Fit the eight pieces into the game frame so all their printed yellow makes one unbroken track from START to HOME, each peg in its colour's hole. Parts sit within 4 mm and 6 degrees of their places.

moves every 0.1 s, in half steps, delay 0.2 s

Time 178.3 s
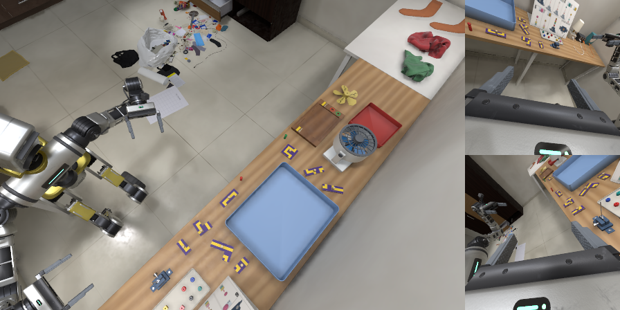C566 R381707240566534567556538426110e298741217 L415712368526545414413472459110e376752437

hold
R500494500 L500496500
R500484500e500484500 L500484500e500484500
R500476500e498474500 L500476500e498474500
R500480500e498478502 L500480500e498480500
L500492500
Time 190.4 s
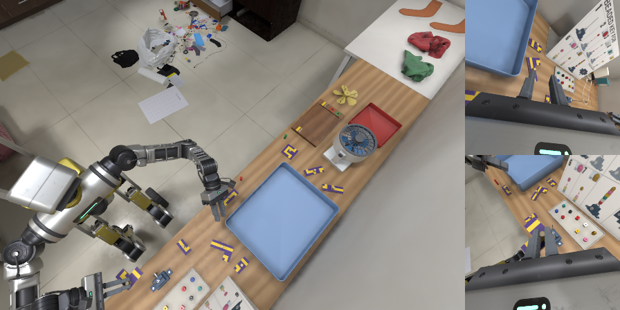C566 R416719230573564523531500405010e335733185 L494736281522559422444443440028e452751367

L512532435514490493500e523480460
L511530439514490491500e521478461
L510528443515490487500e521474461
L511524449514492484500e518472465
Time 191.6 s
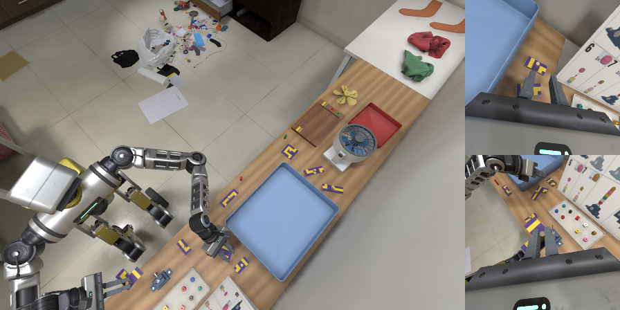C566 R416719230573564523531500405010e335733185 L504751248556566449445483418028e464733344

L515496489506498483500e505478487
L512496490505498487500e504480491
L512496492504498489500e502486490
L509496494502498490500e502490492
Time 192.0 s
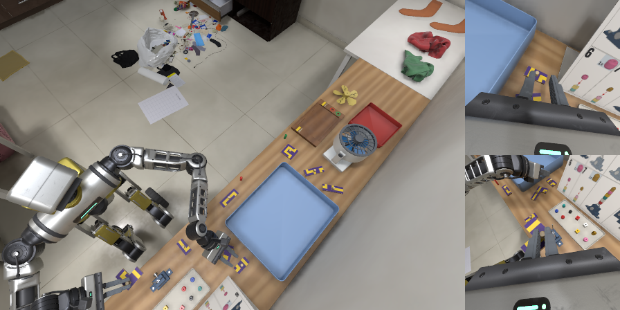C566 R416719230573564523531500405010e335733185 L507751245566560454446494416028e465728341

L507498497502500492500e501494494
Le500496498
L500500500500500498500
hold
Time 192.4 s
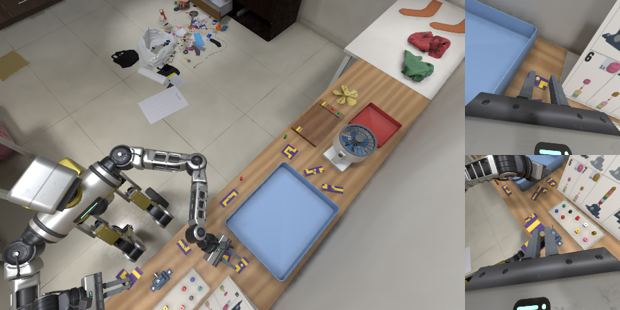C566 R416719229573564523531500405010e335733185 L509750244570556455446500416028e465727340

hold
hold
L507512495
L516528493
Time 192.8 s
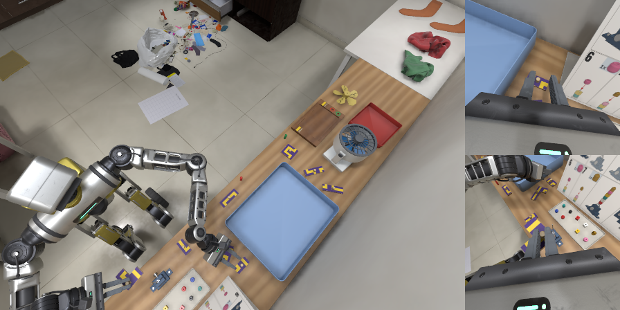C566 R416719230573564523531500405010e334733185 L509750244570556455446500416028e465727340

L523542489
L525548487
L521546488
L514538493
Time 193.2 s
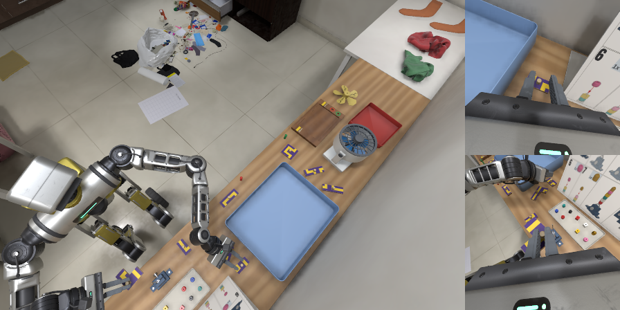C566 R416719229573564523531500405010e334733185 L514758242570556456446500416028e464730337

L507530495
L507524497
L504516499
L500510500
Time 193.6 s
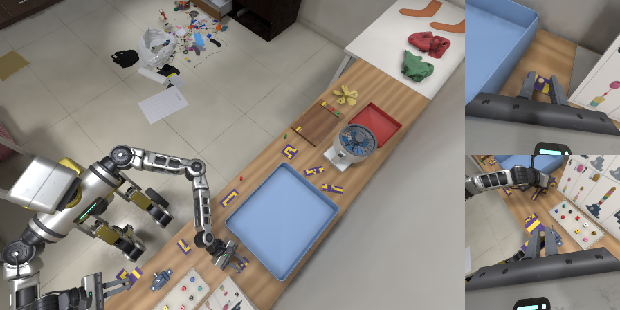C566 R416719230573564523531500405010e334733185 L516765241570556456446500416028e463733336

hold
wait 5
L500498502
hold
hold
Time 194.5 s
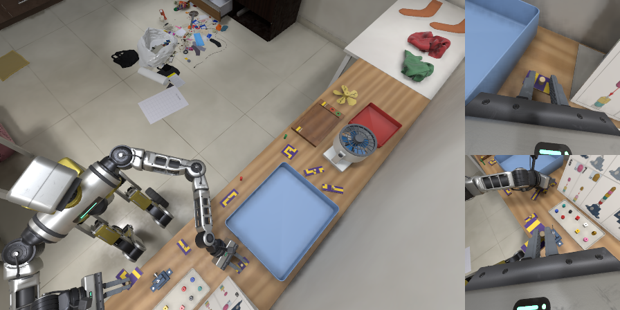C566 R416719230573564523531500405010e334733185 L516767241570556456446500416028e463734336

hold
L500500500500500500472
hold
hold
